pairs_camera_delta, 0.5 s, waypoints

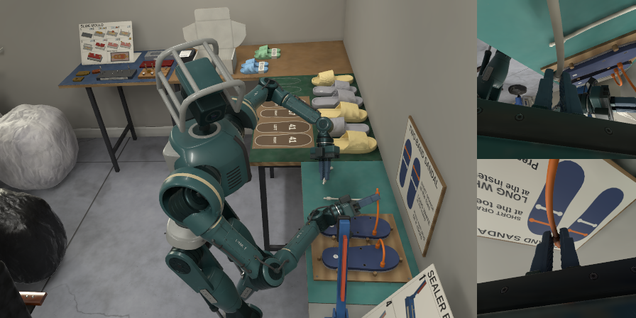R 464 130 1309, 91 -41 -10, 12 4 99, 11. L 342 71 1532, -3 99 -11, 71 -6 -70, 11. Base. Camera 1088, -9 -80 -60

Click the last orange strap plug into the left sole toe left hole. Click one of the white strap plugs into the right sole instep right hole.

R: position x=+8 y=-2 z=+41 rotation rx=-41.3 ry=-1.2 rz=+5.3 grip=-11 | L: position x=+69 y=-31 z=-27 rotation rx=+11.8 ry=+40.4 rz=-7.7 grip=-11 | base forward=+0 left=+0 turn_left=+0.0
